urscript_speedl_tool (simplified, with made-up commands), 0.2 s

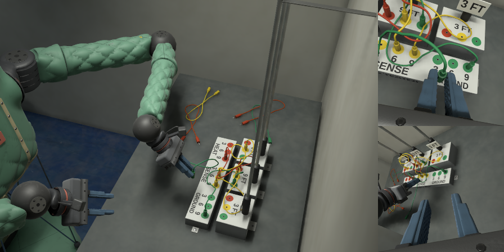R -197 943 719, 74 56 38, 7 50 -86, 30. L 20 1106 980, 67 71 -23, -28 -4 -96, 12. Base. Camera 1249, 1 68 74, 100 -1 0

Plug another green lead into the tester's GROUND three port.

right: speedl(in_tool([0.000, 0.000, 0.000, 0.00, 0.00, 0.00]), a=5)
right: rq_move(185)
left: speedl(in_tool([-0.027, 0.004, 0.106, 0.03, 0.00, 0.20]), a=5)
left: rq_move(255)
set_base([0.000, 0.000, 0.00])
